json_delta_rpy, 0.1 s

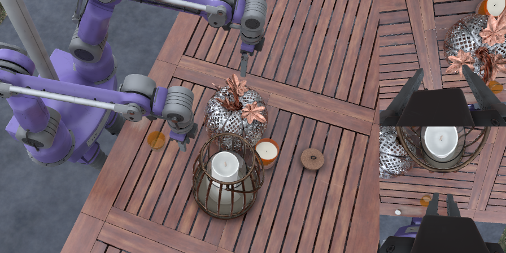R 428 -97 322, 1 0 -100, 0 -100 0, 16. L 508 264 277, 0 0 -100, 0 -100 0, 80. Camera 659 -505 1410, -20 39 -90, 93 36 -5

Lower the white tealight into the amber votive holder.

{"right": {"position": {"x": -15.3, "y": 14.2, "z": -10.5}}}
